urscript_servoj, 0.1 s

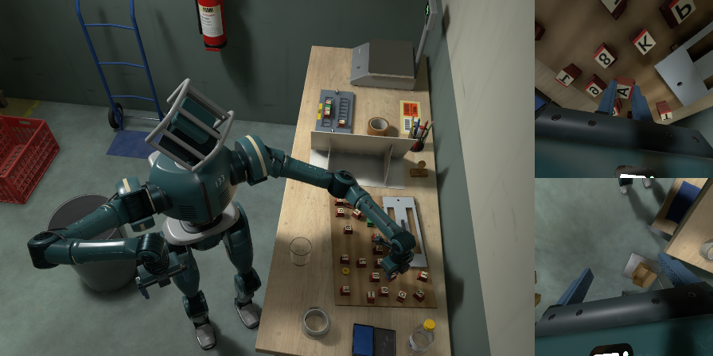R joints 131 53 -103 116 -59 98 -118, 360 -210 346, 0 0 -100, 0 100 0, 110. L joints 59 55 -52 53 69 -89 -1, 517 528 67, 0 0 -100, -11 99 0, 25. Torso joints 498. Base. Camera 1065 -190 1560, -59 26 -76, 43 90 -3
servoj([2.2930, 0.9183, -1.8037, 2.0169, -1.0330, 1.7025, -2.0584]) # right
rq_move(0) # right
servoj([1.0357, 0.9543, -0.9029, 0.9310, 1.2021, -1.5619, -0.0135]) # left
rq_move(198) # left
set_torso([0.498])
set_base([0.000, 0.000, 0.0000])

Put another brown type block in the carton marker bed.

servoj([2.2940, 0.9180, -1.8032, 2.0184, -1.0322, 1.7025, -2.0567]) # right
servoj([1.0553, 1.0425, -0.8613, 1.0574, 1.2320, -1.6564, 0.0711]) # left
rq_move(255) # left
set_base([0.000, 0.000, 0.0001])
